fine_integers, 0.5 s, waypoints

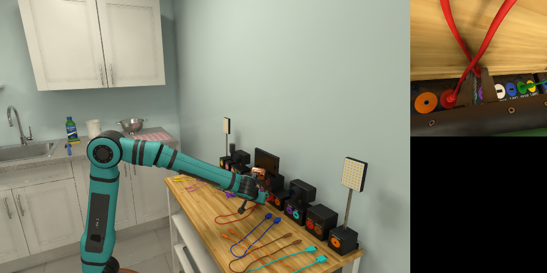R 739 -305 877, 69 24 -68, -32 95 0, 10. Camera -49 -910 1482, 60 76 -27, 78 -62 -3
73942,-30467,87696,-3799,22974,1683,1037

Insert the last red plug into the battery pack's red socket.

73943,-30467,92696,-3780,22896,1707,87
